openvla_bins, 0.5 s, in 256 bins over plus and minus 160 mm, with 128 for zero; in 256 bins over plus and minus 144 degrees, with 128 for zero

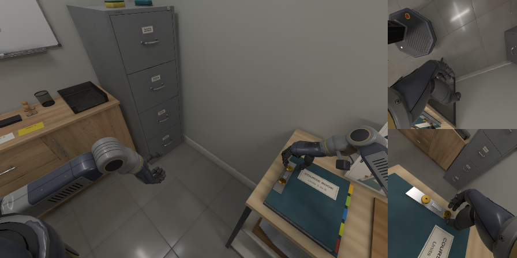R 400 147 635, -1 75 66, -78 -42 47, 25, tips 15 26 125, 24 67 126, 6 67 125, -10 40 66, -22 39 60. L -136 129 598, 49 -18 85, 17 -94 -30, 47, tips 15 -16 124, 21 -78 125, 4 -78 125, -13 -78 122, -28 -80 109. Base. Camera 596, 0 -75 -66

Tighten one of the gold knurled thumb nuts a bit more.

128 135 134 128 124 124 67 128 128 128 128 128 128 128 128 128 128 128 128 128 128 128 128 128 128 128 128 128 124 128 128 128 128 128 128 128 128 128 128 128 128 128 128 128 128 128 128
